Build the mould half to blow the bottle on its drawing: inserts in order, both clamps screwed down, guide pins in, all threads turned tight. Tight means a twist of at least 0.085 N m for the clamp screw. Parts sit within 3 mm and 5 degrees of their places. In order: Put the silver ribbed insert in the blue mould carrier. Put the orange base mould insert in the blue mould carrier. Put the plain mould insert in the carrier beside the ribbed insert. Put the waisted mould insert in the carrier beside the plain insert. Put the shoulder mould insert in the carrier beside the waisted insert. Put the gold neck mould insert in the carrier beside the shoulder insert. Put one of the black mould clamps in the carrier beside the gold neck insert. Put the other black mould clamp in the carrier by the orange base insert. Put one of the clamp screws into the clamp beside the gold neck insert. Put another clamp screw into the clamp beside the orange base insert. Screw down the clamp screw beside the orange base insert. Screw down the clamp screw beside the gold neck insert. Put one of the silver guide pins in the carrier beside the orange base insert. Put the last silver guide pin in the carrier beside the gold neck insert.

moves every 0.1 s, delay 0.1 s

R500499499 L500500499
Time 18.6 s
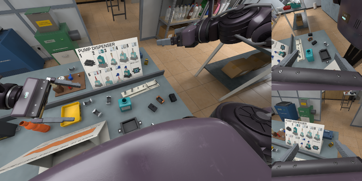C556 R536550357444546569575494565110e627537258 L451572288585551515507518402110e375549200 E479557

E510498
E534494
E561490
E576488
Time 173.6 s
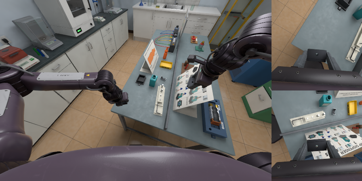C553 R578590335504594534537467587056e626527259 L475635331509594532596483522056e397549295 E500553

R500495499e498495502 L460466501498471494500e477479475
L460467501499471493500e477473473
L461468501500471493500e480472472
L461468501500471494500e482477472
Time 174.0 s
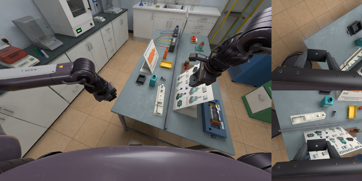C553 R579589335505594534533467588056e626526259 L458620332504594533575475562056e386539282 E500553

L461469501500472494500e485482472
L461472501500472493500e487484471
L462473501500471493500e488489473
L462474501501472493500e491493475
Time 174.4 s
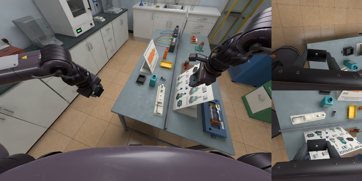C553 R579589335505594534533467588056e626526259 L441608333500594534538469587056e380533269 E500553

L467479501501476494500e492497479
L473483500501480496500
L482488500501487497500
L491493500501493499500
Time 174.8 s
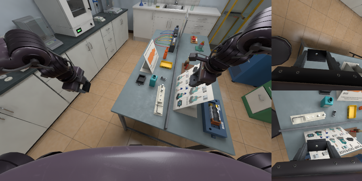C553 R579589335505594534533467588056e626526259 L427599334496594534504466594056e376533261 E500553

L496496499501497500500
hold
hold
hold
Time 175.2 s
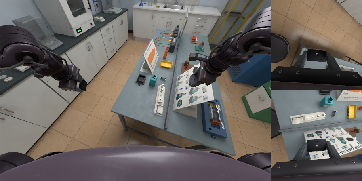C553 R579589335505594534533467588056e626526259 L426598334495594534500466594056e376533260 E500553

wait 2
R501498498 L501499499
hold
L501498498
hold
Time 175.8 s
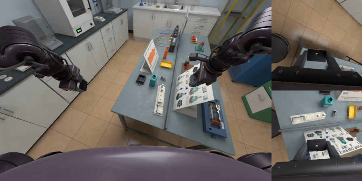C553 R579589335505594534533467588056e626526259 L426599334495594534500466594056e376533261 E500553

hold
hold
B499497499
B498490497
B497483494
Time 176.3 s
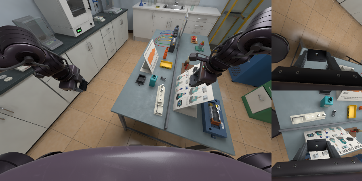C553 R579588335505594534533467588056e628526258 L426599334495594534500466594056e378533260 E500553

B496477491
B494471489
B492465488
B491460486
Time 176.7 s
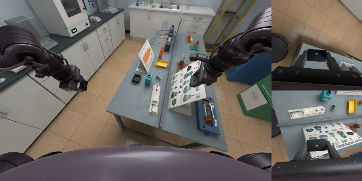C553 R580589335505594534533467588056e630526257 L427599334495594534500466594056e379533261 E500553

B491455483
B490451482
B488447481
B487443479
